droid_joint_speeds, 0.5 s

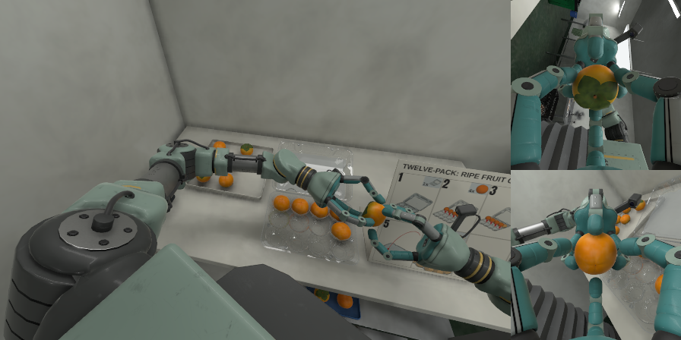R joints 44 41 -59 100 -49 48 -116, 460 -8 209, 0 100 0, 30 0 -95, 60, tips 0 -38 139, 32 19 139, -33 19 139. L joints 52 44 -71 100 -33 44 -66, 460 13 210, 0 -100 0, 68 0 73, 49, tips 0 32 146, 29 -16 147, -28 -17 146. Torso joints 437. Base. Head 39 46. Camera 89 51 624, 54 44 -72, 62 -78 0

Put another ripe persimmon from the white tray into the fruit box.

[0.01, -0.04, -0.02, 0.00, -0.02, -0.04, 0.04, 0.59, 0.000, 0.002, -0.001, -0.004, -0.002, -0.005, 0.004, -0.002, -0.005, 0.00, 0.00, 0.00, 0.00, 0.00, 0.00, 0.00, 0.76, 0.000, 0.000, 0.000, 0.000, 0.000, 0.000, 0.000, 0.000, 0.000, 0.000, 0.000, 0.000, 0.000, 0.00, 0.00]
